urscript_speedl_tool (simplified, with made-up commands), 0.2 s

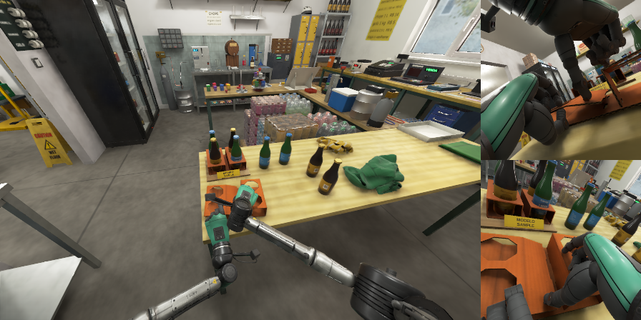R -3 537 425, -14 91 38, 41 -30 86, 54, tips 14 0 125, 15 96 125, 6 43 74, -10 41 66, -21 39 60. L -76 564 384, -12 48 87, 22 86 -45, 0, tips 18 -40 107, 20 -57 106, 6 -45 63, -10 -43 56, -22 -42 51. Base. Camera 592, 0 61 79, 100 0 0

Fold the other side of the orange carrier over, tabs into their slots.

right: speedl(in_tool([-0.003, -0.001, 0.005, 0.04, 0.02, -0.07]), a=5)
right: rq_move(152)
right: set_thumb([-0.004, 0.048, -0.002])
right: set_index([0.003, -0.047, 0.003])
right: set_middle([0.000, -0.002, -0.014])
right: set_ring([0.000, 0.000, -0.012])
right: set_little([0.002, -0.001, -0.012])
left: speedl(in_tool([0.031, -0.051, -0.025, -0.02, -0.02, -0.08]), a=5)
left: rq_move(255)
left: set_thumb([0.000, 0.000, 0.000])
left: set_index([0.000, 0.000, 0.000])
left: set_middle([0.000, 0.000, 0.000])
left: set_ring([0.000, 0.000, 0.000])
left: set_little([0.000, 0.000, 0.000])
set_base([0.000, 0.000, 0.00])
